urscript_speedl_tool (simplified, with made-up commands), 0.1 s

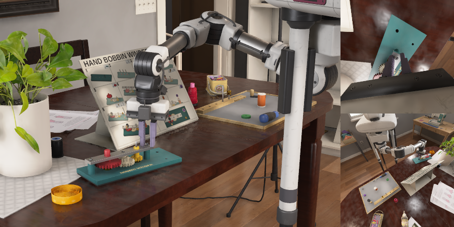R -70 514 1520, -3 100 2, 98 3 -22, 18. Base. Camera 583, 0 27 96, 100 1 0

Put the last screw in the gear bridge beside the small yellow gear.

speedl(in_tool([0.005, -0.013, -0.005, 0.01, -0.02, -0.12]), a=5)
rq_move(214)
set_base([0.000, 0.000, 0.00])
